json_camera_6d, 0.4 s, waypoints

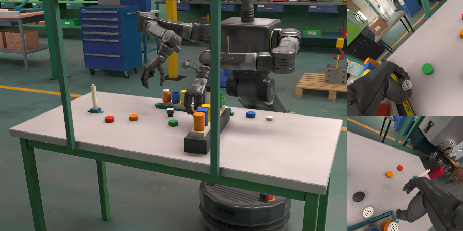R -91 -145 1916, 3 94 34, -92 16 -37, 55, tips 15 12 124, 24 82 125, 6 82 125, -10 40 66, -22 40 59. L 80 -21 1722, 2 94 33, 55 -29 78, 23, tips 15 -25 124, 24 -62 126, 6 -64 125, -10 -43 56, -22 -42 51. Base. Camera 632, -3 -94 -34
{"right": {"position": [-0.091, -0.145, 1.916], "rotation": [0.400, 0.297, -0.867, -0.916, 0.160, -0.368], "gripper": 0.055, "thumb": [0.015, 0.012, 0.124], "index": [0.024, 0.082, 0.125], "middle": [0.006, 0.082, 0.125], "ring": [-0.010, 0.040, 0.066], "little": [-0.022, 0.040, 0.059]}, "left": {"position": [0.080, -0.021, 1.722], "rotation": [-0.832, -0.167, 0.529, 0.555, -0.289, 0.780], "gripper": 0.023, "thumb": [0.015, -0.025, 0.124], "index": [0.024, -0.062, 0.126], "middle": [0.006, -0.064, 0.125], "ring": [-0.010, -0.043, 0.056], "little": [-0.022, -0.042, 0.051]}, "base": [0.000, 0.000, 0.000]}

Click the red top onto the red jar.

{"right": {"position": [-0.207, -0.088, 1.850], "rotation": [0.470, 0.282, -0.836, -0.882, 0.188, -0.432], "gripper": 0.056, "thumb": [0.015, 0.012, 0.124], "index": [0.024, 0.082, 0.125], "middle": [0.006, 0.082, 0.125], "ring": [-0.010, 0.040, 0.066], "little": [-0.021, 0.040, 0.058]}, "left": {"position": [0.141, -0.098, 1.819], "rotation": [-0.831, -0.166, 0.530, 0.555, -0.294, 0.778], "gripper": 0.007, "thumb": [0.018, -0.046, 0.118], "index": [0.022, -0.048, 0.121], "middle": [0.006, -0.055, 0.122], "ring": [-0.011, -0.044, 0.055], "little": [-0.022, -0.042, 0.051]}, "base": [0.000, 0.000, 0.000]}
